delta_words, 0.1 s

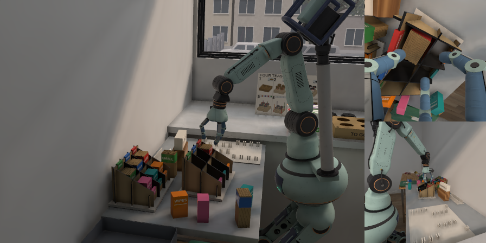R 148 561 1597, -12 99 2, 94 12 -31, 60, tips 0 -45 147, 30 17 146, -30 17 147. Base. Camera 750, 0 29 96, 100 -1 0

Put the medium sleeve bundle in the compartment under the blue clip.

R up 1 close 4t500508500i501500500m499500500 B500500500
